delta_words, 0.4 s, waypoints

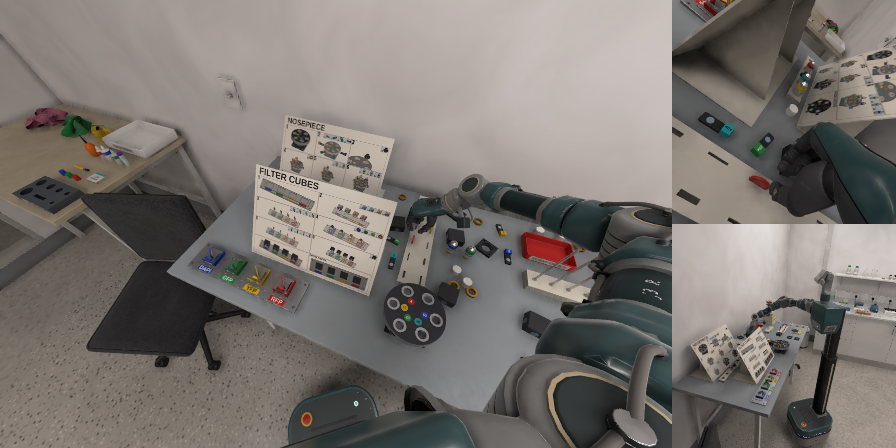R 267 610 469, 0 100 0, -92 0 38, 5, tips 16 33 124, 16 62 125, 7 44 74, -10 41 66, -21 40 59. Base. Head -14 51. Camera 680, 0 78 63, 100 0 0

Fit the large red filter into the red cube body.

R right 1 down 34 near 1 open 1t500500500i500500500m500500500r500500499l500500499 B500500500
